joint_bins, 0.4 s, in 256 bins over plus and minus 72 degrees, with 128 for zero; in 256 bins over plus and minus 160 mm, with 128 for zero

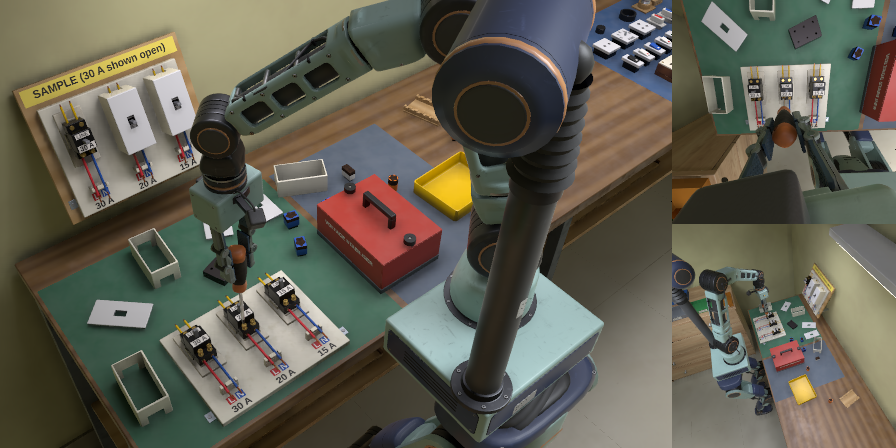R joints -40 13 6 114 -2 54 34, 319 297 1025, 0 0 -100, 23 -97 0, 32. Torso joints 365. Base. Camera -399 664 1920, 55 -44 -71, -62 -79 1

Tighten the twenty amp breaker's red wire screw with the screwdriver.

140 128 140 128 125 128 40 0 128 128 128 128
